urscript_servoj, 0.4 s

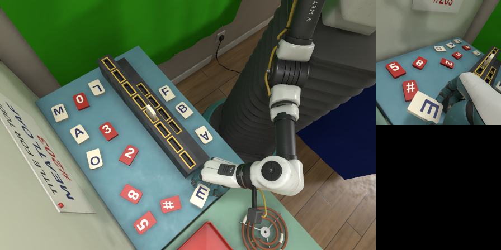R joints 21 -8 71 -51 -91 113, 500 -291 87, 27 -13 -95, -27 -96 5, 21, tips 15 22 124, 15 72 125, 7 44 66, -9 40 59, -21 40 54. Torso joints 439. Base. Camera 594 -392 738, -39 3 -92, -19 98 11
servoj([0.3741, -0.1439, 1.2406, -0.8863, -1.5859, 1.9646])
rq_move(199)
set_thumb([0.015, 0.022, 0.124])
set_index([0.015, 0.072, 0.125])
set_middle([0.007, 0.044, 0.066])
set_ring([-0.009, 0.040, 0.059])
set_little([-0.021, 0.040, 0.054])
set_torso([0.439])
set_base([0.000, 0.000, 0.0000])

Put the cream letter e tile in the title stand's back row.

servoj([0.2184, -0.0374, 1.4751, -1.1550, -1.3054, 1.7180])
rq_move(238)
set_thumb([0.015, 0.033, 0.122])
set_index([0.016, 0.060, 0.123])
set_middle([0.007, 0.045, 0.062])
set_ring([-0.010, 0.041, 0.057])
set_little([-0.021, 0.042, 0.051])
set_base([0.000, 0.000, 0.0003])
